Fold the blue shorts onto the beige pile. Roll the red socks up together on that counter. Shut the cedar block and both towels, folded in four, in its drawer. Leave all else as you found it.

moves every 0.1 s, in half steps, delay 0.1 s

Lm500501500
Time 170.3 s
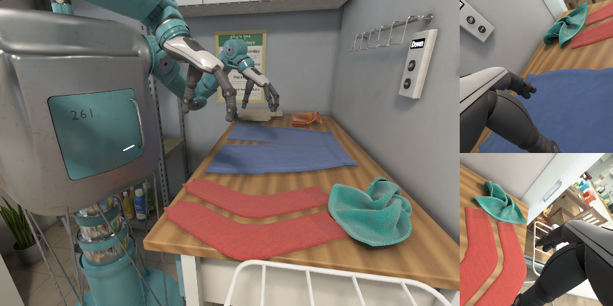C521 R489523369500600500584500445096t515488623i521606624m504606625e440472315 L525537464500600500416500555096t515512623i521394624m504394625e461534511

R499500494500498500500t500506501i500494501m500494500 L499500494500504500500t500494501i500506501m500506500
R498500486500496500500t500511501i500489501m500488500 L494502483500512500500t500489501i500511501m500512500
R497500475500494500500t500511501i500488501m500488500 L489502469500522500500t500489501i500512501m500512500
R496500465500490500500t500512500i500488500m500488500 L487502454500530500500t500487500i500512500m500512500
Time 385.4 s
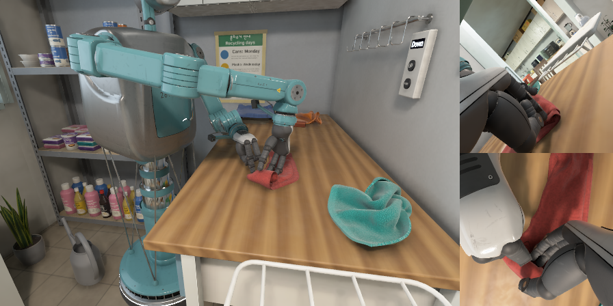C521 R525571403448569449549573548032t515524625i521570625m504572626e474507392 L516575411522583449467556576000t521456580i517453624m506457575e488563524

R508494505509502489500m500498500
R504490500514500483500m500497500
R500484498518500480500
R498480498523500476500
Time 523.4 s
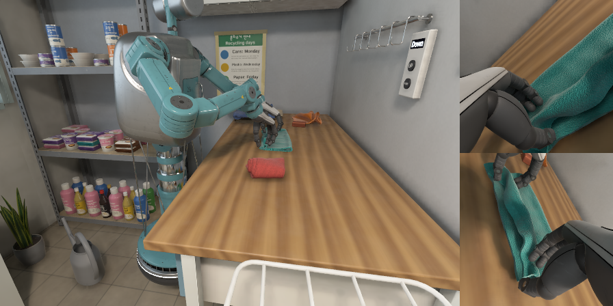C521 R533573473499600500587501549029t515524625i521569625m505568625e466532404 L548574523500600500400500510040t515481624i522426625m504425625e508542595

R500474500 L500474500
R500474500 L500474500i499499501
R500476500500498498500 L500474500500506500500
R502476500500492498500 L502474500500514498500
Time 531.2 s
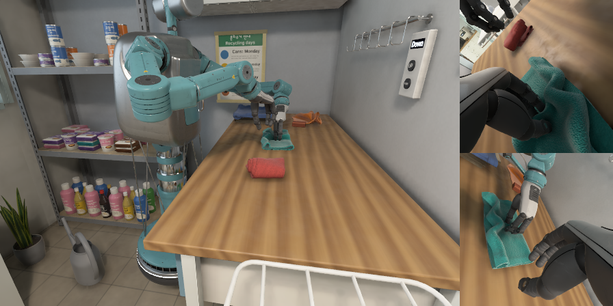C521 R530552459511599509578486561029t515524625i521569625m505569625e454519392 L551577499500600499516500599012t515468626i521441626m504442626e518531581

Li500507500m500507499
L500506502m500501500
Li500508499m500500499
Lt501490497i500507497m500504498
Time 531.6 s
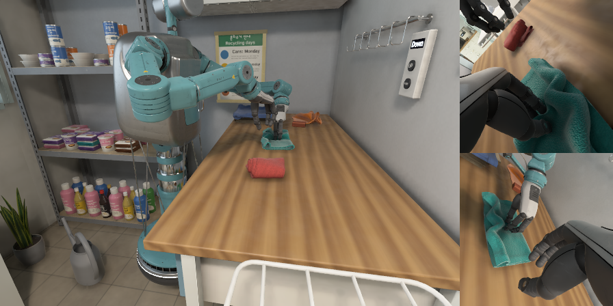C521 R530552459511599509578486561029t515524625i521569625m505569625e454519392 L551577499500600499516500599009t514469625i521446627m504445626e518531581

Lt503476492i498515493m501509496
Lt504464485i497521489m501513494
L500508502t505460481i498523487m501513493
Lt506460481
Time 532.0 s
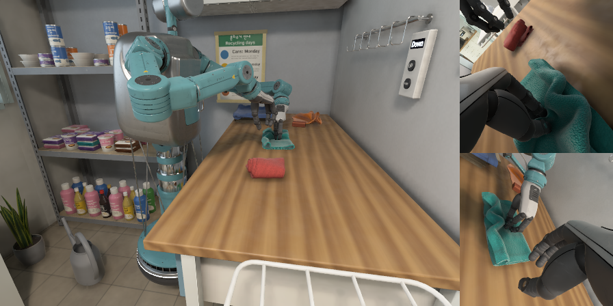C521 R530552459511599509578486561029t515524625i521569625m505569625e454519392 L551577499500600500516500599004t514468625i521449626m505448625e518531581

L500508502m500513493
hold
hold
Li498526487
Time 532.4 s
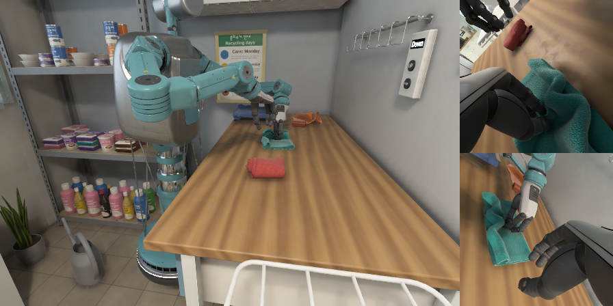C521 R530552459511599509578486561029t515524625i521569625m505569625e454519392 L551577500500600500516500599003t514466625i521448626m501448625e518531581

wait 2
Lm504513494
Lt506461482
Lt506461481
L500506502t506460481i498526486
Lm504513493
hold
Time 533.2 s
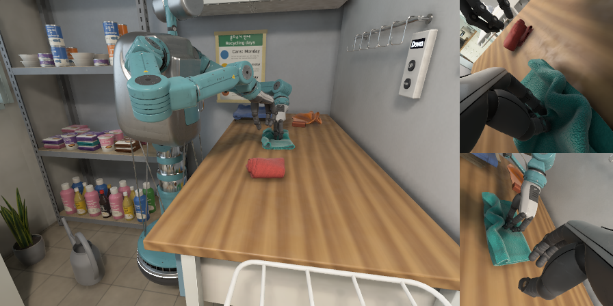C521 R530552459511599509578486561029t515524625i521569625m505569625e454519392 L551577499500600500516500599003t514467625i521448626m501449625e518531581

hold
L502508502
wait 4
L500500500
L500496500
L502488502502502500500
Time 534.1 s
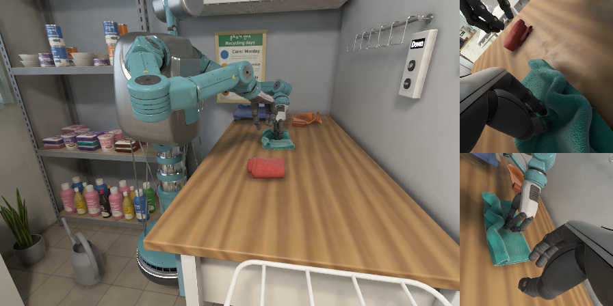C521 R530552459511599509578486561029t515524625i521569625m505569625e454519392 L551576500500600500516500599003t514466625i521448626m501449625e518530581

L502478502
L500470500
L500466500
L500462500
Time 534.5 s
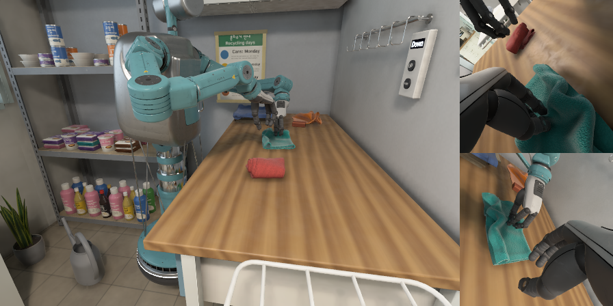C521 R530552459511599509578486561029t515524625i521569625m505569625e454519392 L551571500500600501517499599003t514466625i521448626m501449625e520528582

L500458500498498502500
L500454500
L502448500496496502500
L504442500496496500500
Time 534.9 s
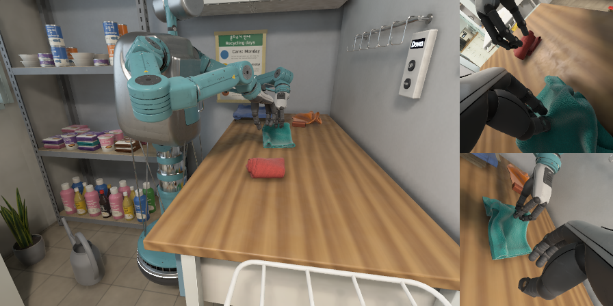C521 R530552459511599509578486561029t515524625i521569625m505569625e454519392 L551561500500600499515501599003t514466625i521448626m501449626e521525583

L502438500496496502500
L502436500496496502500
L504438500496494500500i497527486
L506440499494486499500
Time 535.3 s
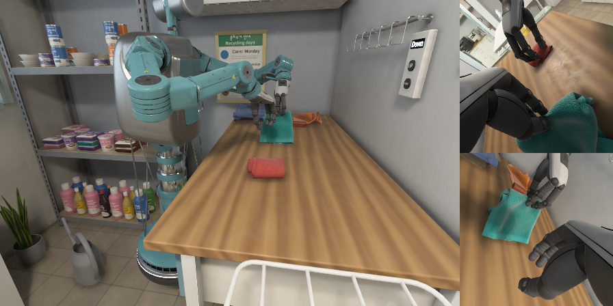C521 R530552459511599509578486561029t515524625i521569625m505569625e454519392 L552547500500600496512504599003t514466625i521448626m501449626e523520584

L508442499492476501500m504514493
L512444499490470501500e506480521
L514446500490470501500
L512456499492476499500
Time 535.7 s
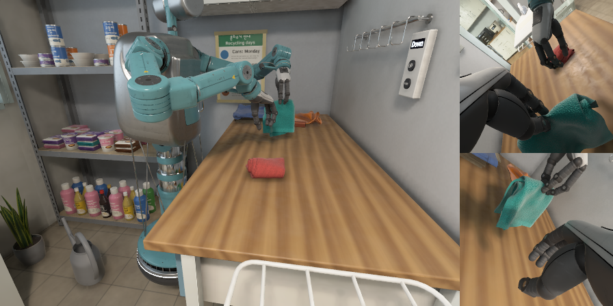C521 R530552459511599509578486561029t515524625i521569625m505569625e454519392 L554535499501599489492511599003t514466625i522448626m502448626e524516587

L510468499494484499500t506460481
L506484499496492500500m503515492
hold
hold
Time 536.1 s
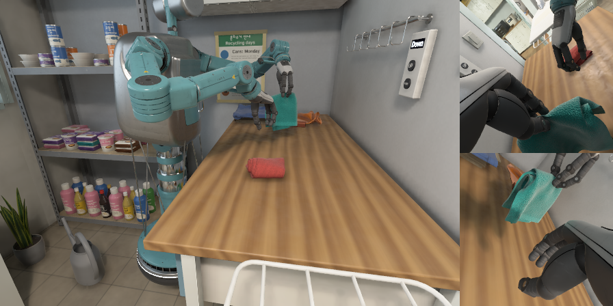C521 R530552459511599509578486561029t515524625i521569625m505569625e454519392 L556531499502599486485514598003t514466625i522448626m503448627e525514588

hold
hold
hold
hold
